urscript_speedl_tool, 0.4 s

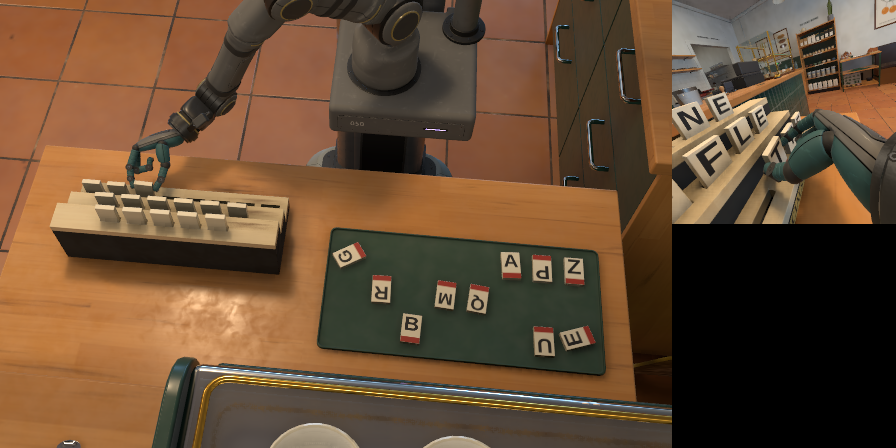R -367 1268 838, -14 45 -88, -99 -10 11, 18, tips 13 18 104, 13 59 105, 6 38 53. Base. Camera 1334, -1 86 51, 100 1 0

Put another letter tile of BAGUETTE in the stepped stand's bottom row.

speedl(in_tool([-0.011, 0.005, 0.007, 0.05, -0.01, 0.10]), a=5)
rq_move(245)
set_thumb([0.000, 0.000, 0.000])
set_index([0.000, 0.000, 0.000])
set_middle([0.000, 0.000, 0.000])
set_base([0.000, 0.000, 0.000])
